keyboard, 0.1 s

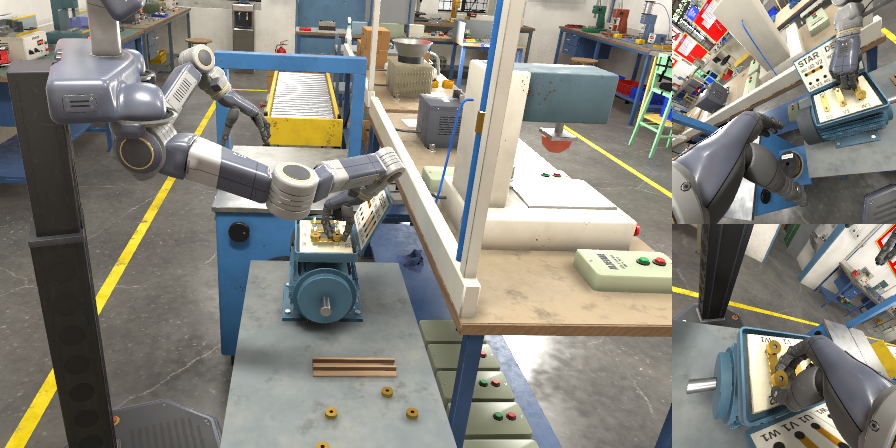R 36 638 1313, 0 100 0, -85 0 53, 21, tips 15 27 125, 24 63 126, 7 63 126, -10 40 66, -21 39 59. L -219 450 1463, 0 100 0, -93 0 -37, 96, tips 15 12 123, 21 -106 124, 4 -106 125, -13 -107 122, -28 -104 102. Base. Camera 1631, 2 42 91, 100 -5 0

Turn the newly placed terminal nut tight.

R> x17 thumb 0 4 -2 index -1 -2 -1 middle 0 -1 -1 ring 0 0 -1
